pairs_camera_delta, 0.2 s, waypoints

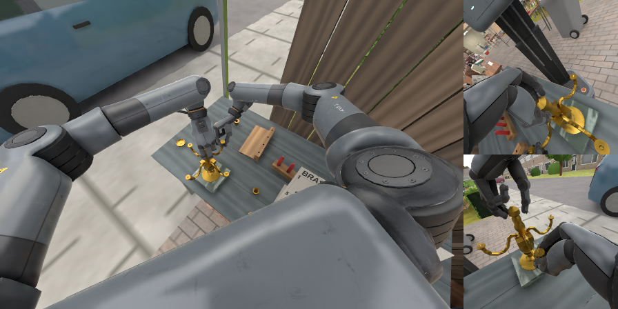R -40 -49 714, 4 97 25, -100 6 -4, 3, tips 17 37 123, 24 55 124, 6 59 123, -14 43 56. L -106 -15 603, 0 51 86, -38 -79 48, 34, tips 17 -21 123, 26 -72 125, 6 -71 125, -13 -40 67. Base. Head -23 59. Camera 750, 0 -51 -86

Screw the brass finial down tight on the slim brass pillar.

R: position x=+0 y=-1 z=+1 grip=-3 thumb thumb_x=+0 thumb_y=+11 thumb_z=-4 index index_x=+0 index_y=-4 index_z=-1 middle middle_x=+0 middle_y=-7 middle_z=-3 ring ring_x=+0 ring_y=+0 ring_z=+0 | L: position x=+0 y=+0 z=+0 grip=-7 thumb thumb_x=+0 thumb_y=-2 thumb_z=+0 index index_x=+0 index_y=+5 index_z=+0 middle middle_x=+0 middle_y=+6 middle_z=+0 ring ring_x=+0 ring_y=+0 ring_z=+0 | base forward=+0 left=+0 turn_left=+0.0
